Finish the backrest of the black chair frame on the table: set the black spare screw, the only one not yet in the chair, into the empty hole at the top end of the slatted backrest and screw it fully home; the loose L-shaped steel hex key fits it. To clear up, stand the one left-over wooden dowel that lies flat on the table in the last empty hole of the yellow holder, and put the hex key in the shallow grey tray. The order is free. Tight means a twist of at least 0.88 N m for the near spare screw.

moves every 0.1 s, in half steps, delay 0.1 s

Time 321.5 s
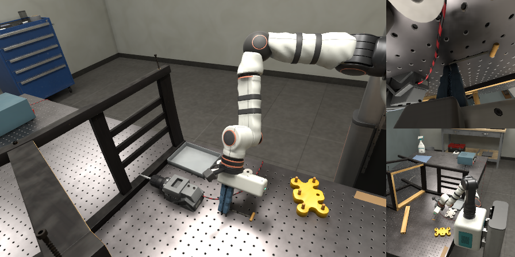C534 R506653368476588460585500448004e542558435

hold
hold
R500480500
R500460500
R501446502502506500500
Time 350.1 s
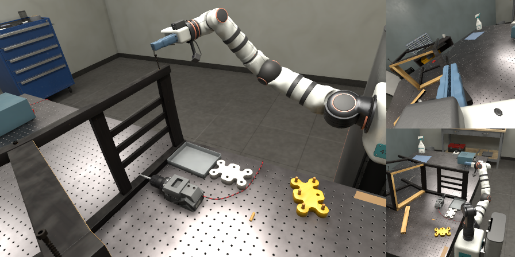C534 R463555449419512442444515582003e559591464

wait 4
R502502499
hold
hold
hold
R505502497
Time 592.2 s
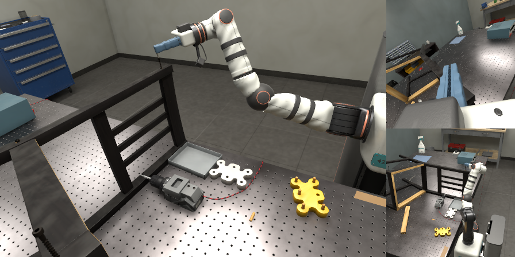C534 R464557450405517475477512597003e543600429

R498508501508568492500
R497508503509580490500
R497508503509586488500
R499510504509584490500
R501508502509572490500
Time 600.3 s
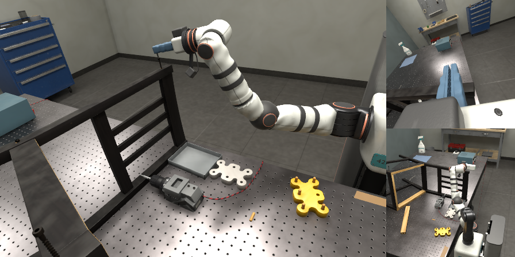C534 R464557450413524543545503589003e543600411

R501494496490420508500
R502494499489406512500
R509494498488406516500
R511494496490424518500
R509494496490450518500
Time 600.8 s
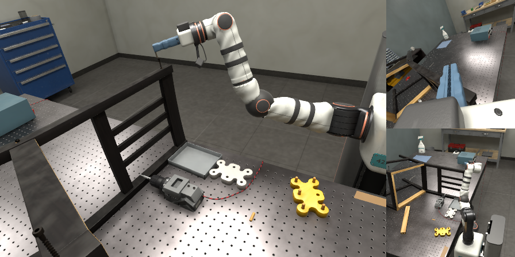C534 R463556450404517478481513597003e543598427

R507496496490464516500
R506500499488468516500
R505500503489468514500
R505500503491472512500
R507500497494488509500
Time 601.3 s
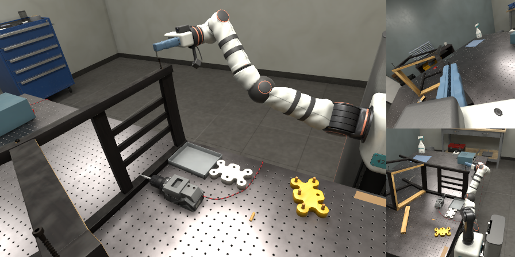C534 R464556450420498440440516578003e550588440

R505504495500502502500
hold
hold
hold
hold
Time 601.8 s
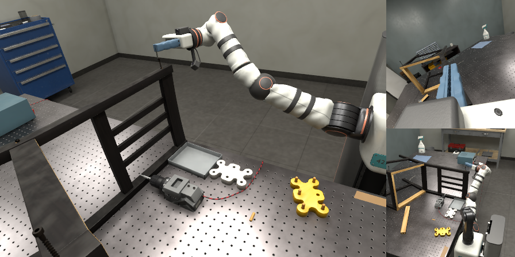C534 R465556450421495439439515578003e548592439

hold
R502504499500502500500
R505506497500504500500
R505504497502506500500
R505504497502504499500
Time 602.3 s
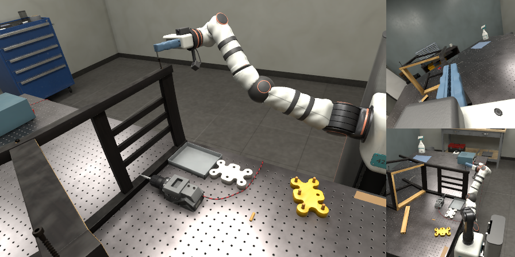C534 R465556450420495441441515579003e546598439

R506504499503504497500
R506504499503504497500
R503506497503504495500
R503504497506504493500
R503500497
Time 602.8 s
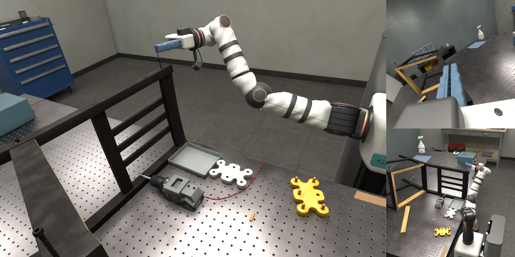C534 R465557450417499444444515582003e545598438

hold
hold
R500504498503502495500
R499506496507502489500
R499506496507502487500
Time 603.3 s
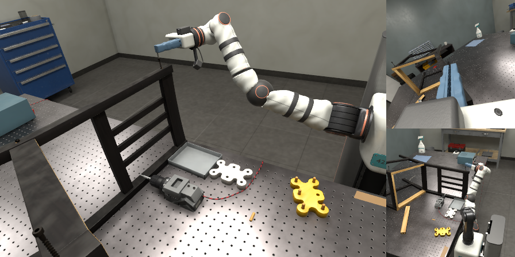C534 R465557450416503445446515583003e547593436

R499506496507506487500
R499506496509518488500
R499506498509530488500
R498506500509542490500
R498506500508550492500
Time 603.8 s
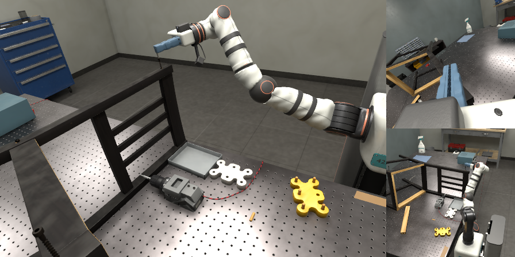C534 R464557450409515461463514592003e544596430

R498506500508558494500
R498506500508568492500
R498508501509580490500
R497508503509586490500
R499508504511584488500
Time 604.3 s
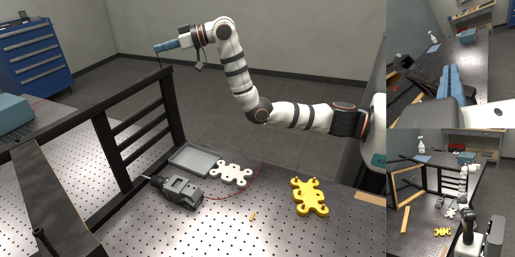C534 R464557450403521514516509598003e541604420

R500508502509572490500
R500508502506558491500
R501508502504552491500
R502506500503536495500
hold
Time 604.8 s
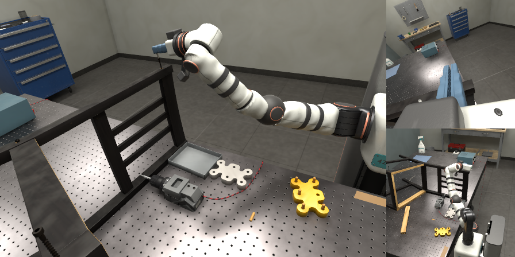C534 R464557451433523571572499569003e547591408

R500506500498494500500
R502506499496476501500
R500506498496466501500
R500506498496468501500
R502504499498472501500
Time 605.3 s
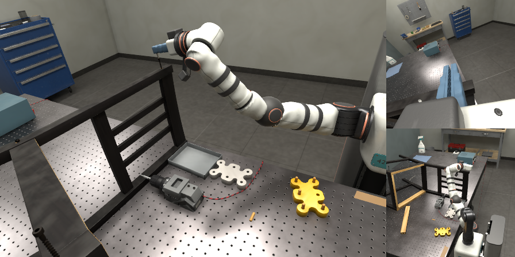C534 R464557451421523557559502581003e544599409

R500504498498476501500
R500504498498486500500
R500504498500494498500
R501504496500498498500
hold
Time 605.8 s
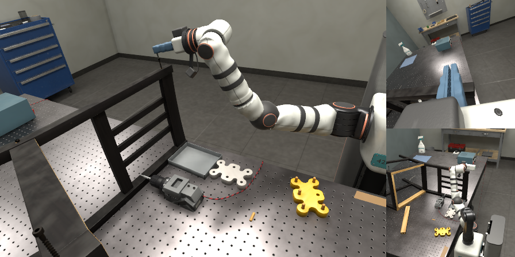C534 R464557450413523544546504589003e543602411

hold
R500498498
R502492499498496500500
R500490498495466503500
R500494498490428506500
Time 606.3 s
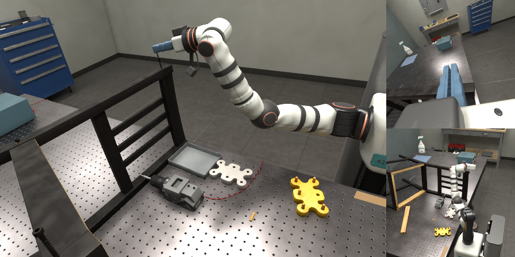C534 R464556450409523535537505593003e543600413

R501494496489408512500
R505494497489404514500
R509494498490418516500
R511494496490444518500
R509498498488462516500
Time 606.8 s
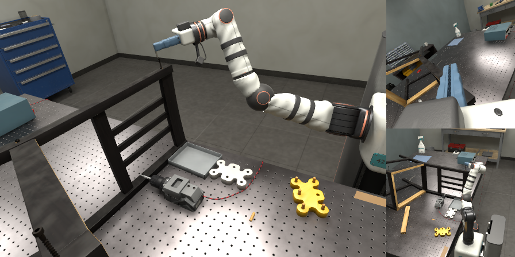C534 R464555450409511461462514592003e545596431

R504500499489468514500
R504500501488470516500
R506500501491470514500
R504502501494482509500
R509500496499498504500
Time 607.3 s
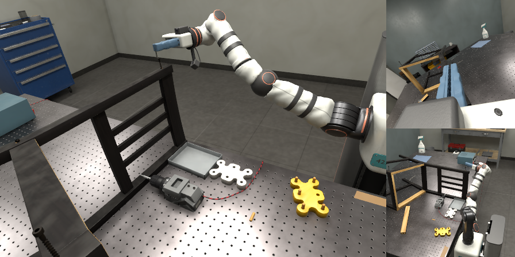C534 R465555450422495437437516576003e550589439

hold
hold
R505502497
hold
hold
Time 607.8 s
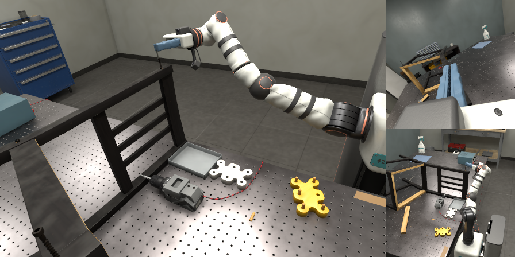C534 R465556450421495439439515578003e548592439

hold
hold
R503502497500502500500
R503504497500506500500
R502504499500506500500
R504502499502504499500
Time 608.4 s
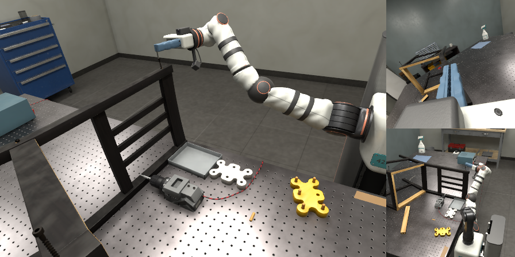C534 R465556450419495441441515579003e546598439

R504502499503504497500
R504502499503504497500
R503504497503504495500
R501502496505504495500
R503500497505502497500
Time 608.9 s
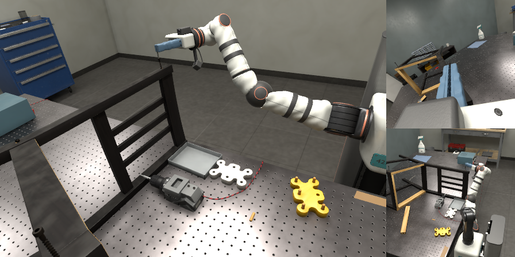C534 R465557450417499444444515581003e545598438

R503500497
hold
hold
R500504498501502494500
R499504496507502489500
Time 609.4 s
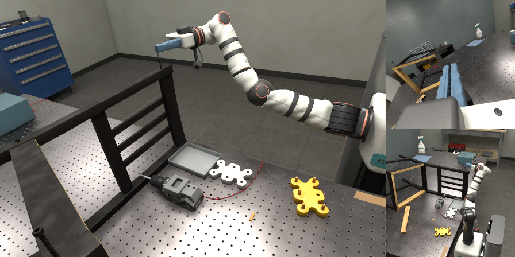C534 R465557450417502445446515583003e546595437

R499506494509504490500
R499506496509508490500
R499506498507516487500
R499506498507528487500
R498506500509542490500
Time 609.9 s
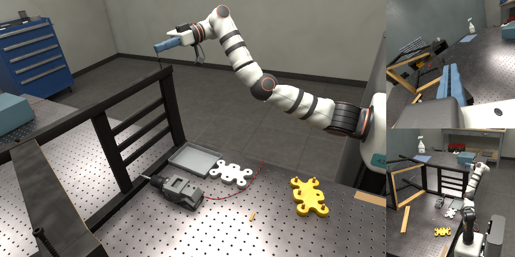C534 R465557450411514457458514590003e546592432

R498506500508552492500
R499506498508558492500
R498506500508568492500
R498508501509580490500
R497508503509586488500
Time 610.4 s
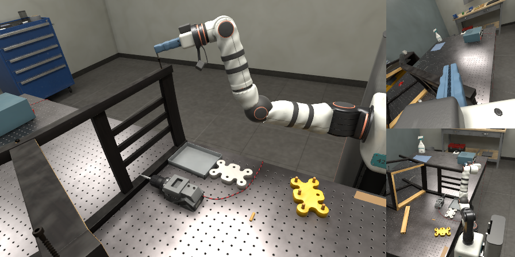C534 R464557450402520505508510599003e542604424

R499508504511586488500
R500508502510572490500
R500508502506558491500
R501508502504552493500
R502506500503536495500
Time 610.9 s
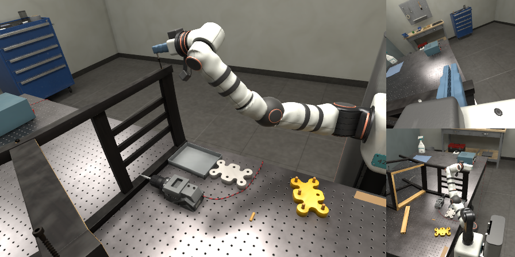C534 R464557451427523565567500575003e545597408

R500506500501516496500
R502506500498494500500
R502506499496476501500
R502506499496466501500
R502506499495466503500
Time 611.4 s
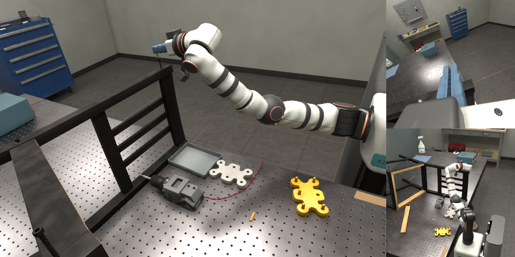C534 R464557450423524559561501579003e544597408

R502504499498474501500
R500504498498478500500
R500504498498484500500
hold
hold
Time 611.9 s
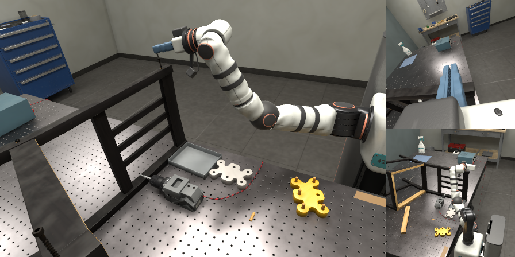C534 R464557450413523544546504589003e543602411

R502496499499498498500
R502490499498490500500
R500492498493456504500
R501494496490420508500
R502494499489406512500
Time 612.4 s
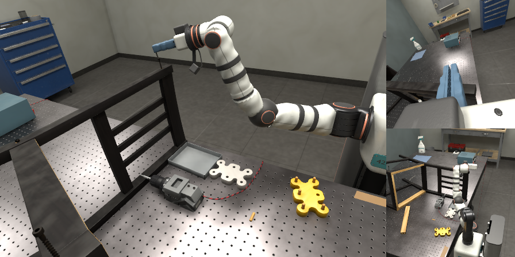C534 R463556450404522514516508598003e542601418

R508494500488406516500
R511494498490426518500
R511494496490450518500
R507498496490464516500
R504500499489468514500
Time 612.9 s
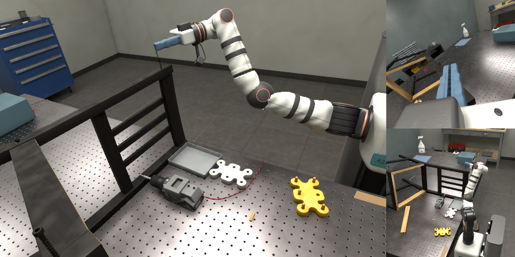C534 R465555450412506454455515588003e545595434

R503500503489468514500
R506500501491472514500
R506502499
R505504497500500502500
hold
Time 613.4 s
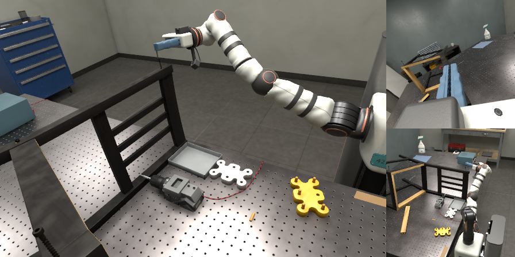C534 R465556451422495438438515577003e550589440

R503502495
hold
R505500497
hold
hold
